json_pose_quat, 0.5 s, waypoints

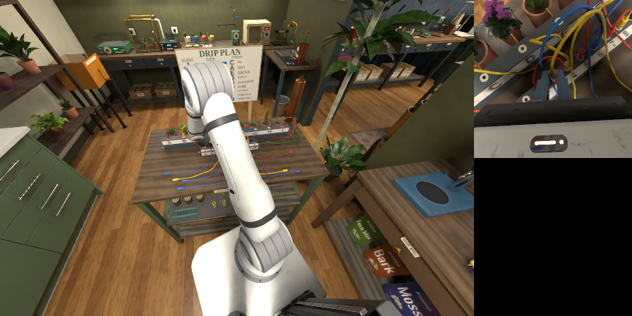R 655 -75 95, 41 -50 -77, -78 -63 -1, 11. Base. Head -26 49. Camera -6 115 719, 59 -29 -75, -45 -90 0
{"arm": {"position": [0.655, -0.075, 0.095], "rotation": [0.144, 0.847, -0.408, 0.309], "gripper": 0.011}, "base": [0.000, 0.000, 0.000], "head": [-0.461, 0.855]}

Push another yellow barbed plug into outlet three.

{"arm": {"position": [0.657, -0.078, 0.068], "gripper": 0.000}}
